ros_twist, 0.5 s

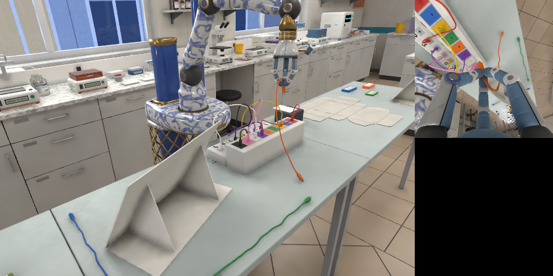R 531 75 342, 9 -15 -98, 48 -86 17, 3, tips 0 -10 146, 8 3 147, -9 4 148. Base. Camera 1106 -790 593, -70 58 -42, 66 75 -4

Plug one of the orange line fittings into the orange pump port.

twist: {linear: {x: -0.114, y: 0.069, z: -0.109}, angular: {x: 0.00, y: 0.00, z: 0.00}}
gripper: {position: 0.000}
thumb: {thumb_x: 0.000, thumb_y: 0.000, thumb_z: 0.000}
index: {index_x: 0.000, index_y: 0.000, index_z: 0.000}
middle: {middle_x: 0.000, middle_y: 0.000, middle_z: 0.000}
cmd_vel: {linear: {x: 0.000, y: 0.000}, angular: {z: 0.000}}
